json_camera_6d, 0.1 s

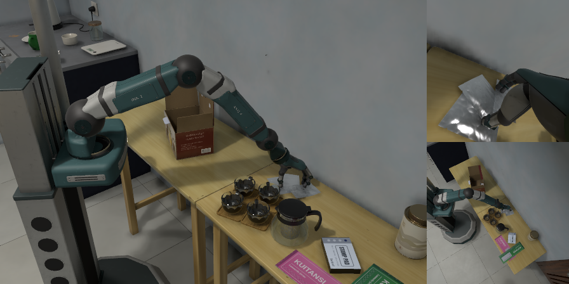R 289 151 1468, 1 85 53, 99 -7 10, 71, tips 15 4 124, 21 90 126, 4 89 125. Base. Camera 923, -1 -85 -53
{"arm": {"position": [0.289, 0.151, 1.468], "rotation": [-0.122, -0.523, 0.844, 0.993, -0.069, 0.100], "gripper": 0.071, "thumb": [0.015, 0.004, 0.124], "index": [0.021, 0.090, 0.126], "middle": [0.004, 0.089, 0.125]}, "base": [0.000, 0.000, 0.000]}

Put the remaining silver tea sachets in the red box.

{"arm": {"position": [0.289, 0.151, 1.467], "rotation": [-0.123, -0.524, 0.843, 0.992, -0.070, 0.101], "gripper": 0.070, "thumb": [0.015, 0.005, 0.124], "index": [0.021, 0.089, 0.126], "middle": [0.004, 0.090, 0.125]}, "base": [0.000, 0.000, 0.000]}
